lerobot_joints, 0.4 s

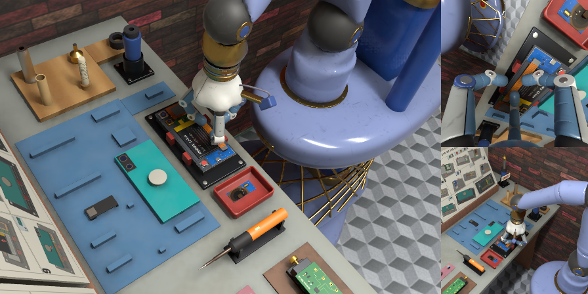R joints -9 2 -5 128 0 50 5, 380 25 32, 0 -1 -100, 100 0 0, 26, tips 0 -21 133, 18 10 133, -18 11 133. Torso joints 373. Camera 760 442 707, -43 -44 -79, -79 60 10
{"j1.pos": -9.2, "j2.pos": 2.4, "j3.pos": -4.5, "j4.pos": 128.0, "j5.pos": -0.2, "j6.pos": 49.5, "j7.pos": 4.8, "grip.pos": 18, "thumb_x.pos": 0.0, "thumb_y.pos": -20.8, "thumb_z.pos": 132.7, "index_x.pos": 18.4, "index_y.pos": 10.3, "index_z.pos": 133.3, "middle_x.pos": -18.3, "middle_y.pos": 10.7, "middle_z.pos": 133.0, "t1.pos": 372.6}

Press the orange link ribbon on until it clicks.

{"j1.pos": -9.2, "j2.pos": 3.1, "j3.pos": -4.5, "j4.pos": 128.8, "j5.pos": -0.1, "j6.pos": 48.3, "j7.pos": 4.7, "grip.pos": 18, "thumb_x.pos": 0.0, "thumb_y.pos": -21.2, "thumb_z.pos": 133.1, "index_x.pos": 17.6, "index_y.pos": 9.9, "index_z.pos": 132.8, "middle_x.pos": -18.1, "middle_y.pos": 9.8, "middle_z.pos": 132.7, "t1.pos": 372.6}
